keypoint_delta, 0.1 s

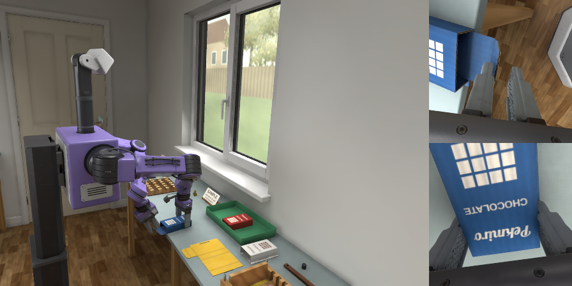R -133 704 1301, 0 100 0, -58 0 81, 77. L -266 698 1206, 29 93 21, -75 36 -55, 20. Base. Camera 1486, 1 22 98, 100 -4 0

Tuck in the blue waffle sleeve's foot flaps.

R500500500498501504503501496 L469518477542483530535467525 B500500500
